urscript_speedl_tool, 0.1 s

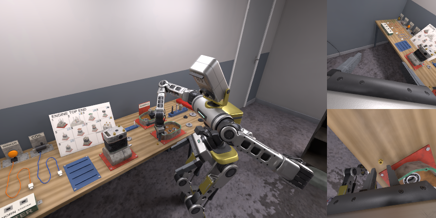R -5 833 1080, 0 100 0, -33 0 94, 30. L 69 472 491, -82 58 -7, -8 -1 100, 110. Base. Camera 893, 2 47 88, 100 -4 0

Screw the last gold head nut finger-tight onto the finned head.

speedl(in_tool([0.022, -0.002, 0.091, 0.00, -0.01, 0.63]), a=5) # right
rq_move(185) # right
speedl(in_tool([0.000, 0.000, 0.000, 0.00, 0.00, 0.00]), a=5) # left
rq_move(0) # left
set_base([0.000, 0.000, 0.00])
